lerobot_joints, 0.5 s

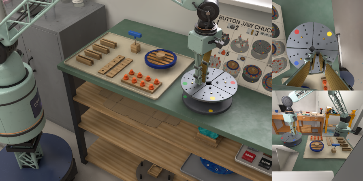R joints 5 47 73 0 60 -138, 960 -82 123, 0 0 -100, -73 -68 0, 16. Torso joints 57. Base. Camera 778 -1314 1025, -7 78 -62, 100 6 -4
{"j1.pos": 5.1, "j2.pos": 46.7, "j3.pos": 73.3, "j4.pos": 0.1, "j5.pos": 59.9, "j6.pos": -138.3, "grip.pos": 9, "t1.pos": 57.2, "forward.pos": 0.0, "left.pos": 0.0, "turn_left.pos": 0.0}

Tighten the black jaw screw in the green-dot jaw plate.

{"j1.pos": 5.0, "j2.pos": 46.8, "j3.pos": 73.3, "j4.pos": 0.1, "j5.pos": 60.0, "j6.pos": -167.4, "grip.pos": 9, "t1.pos": 57.2, "forward.pos": 0.1, "left.pos": -0.1, "turn_left.pos": 0.0}
